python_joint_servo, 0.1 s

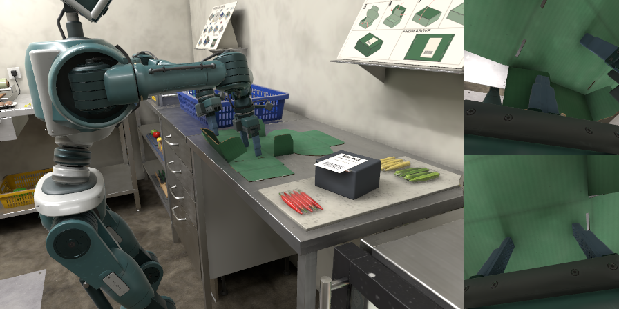R joints 92 4 -109 72 -91 69 -109, 525 24 16, 16 0 -99, -3 -100 0, 96. L joints 87 52 -97 112 -88 63 -106, 434 143 54, 8 -34 -94, 25 -90 35, 0. Torso joints 426. Base. Camera 34 -1045 402, 34 88 -33, 92 -38 -4
right.servo_j([1.610, 0.066, -1.906, 1.256, -1.586, 1.211, -1.900])
right.gripper.move(0.096)
left.servo_j([1.524, 0.911, -1.688, 1.955, -1.539, 1.101, -1.855])
left.gripper.move(0.000)
torso.move(0.426)
base.move(0.000, 0.000, 0.000)

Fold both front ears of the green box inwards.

right.servo_j([1.589, 0.066, -1.914, 1.247, -1.594, 1.188, -1.906])
left.servo_j([1.585, 0.932, -1.653, 1.915, -1.491, 1.188, -1.959])
